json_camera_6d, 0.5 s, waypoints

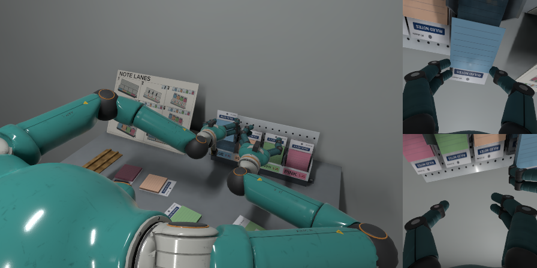R 201 7 870, 43 -49 76, -90 -33 29, 78, tips 0 -48 146, 12 47 147, -12 47 147. L 89 -43 1010, 44 -36 82, -90 -11 43, 69, tips 0 45 145, 12 -42 147, -12 -41 147. Base. Camera 690, -1 -84 -54
{"right": {"position": [0.201, 0.007, 0.870], "rotation": [-0.112, 0.804, 0.584, -0.898, -0.334, 0.287], "gripper": 0.078, "thumb": [0.000, -0.048, 0.146], "index": [0.012, 0.047, 0.147], "middle": [-0.012, 0.047, 0.147]}, "left": {"position": [0.089, -0.043, 1.010], "rotation": [0.062, 0.927, 0.370, -0.896, -0.111, 0.430], "gripper": 0.069, "thumb": [0.000, 0.045, 0.145], "index": [0.012, -0.042, 0.147], "middle": [-0.012, -0.041, 0.147]}, "base": [0.000, 0.000, 0.000]}

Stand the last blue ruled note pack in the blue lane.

{"right": {"position": [0.201, 0.007, 0.870], "rotation": [-0.111, 0.806, 0.582, -0.898, -0.332, 0.288], "gripper": 0.078, "thumb": [0.000, -0.048, 0.146], "index": [0.012, 0.047, 0.147], "middle": [-0.012, 0.047, 0.147]}, "left": {"position": [0.089, -0.030, 1.023], "rotation": [0.074, 0.913, 0.400, -0.894, -0.116, 0.432], "gripper": 0.055, "thumb": [0.000, 0.033, 0.144], "index": [0.012, -0.033, 0.146], "middle": [-0.012, -0.031, 0.146]}, "base": [0.000, 0.000, 0.000]}
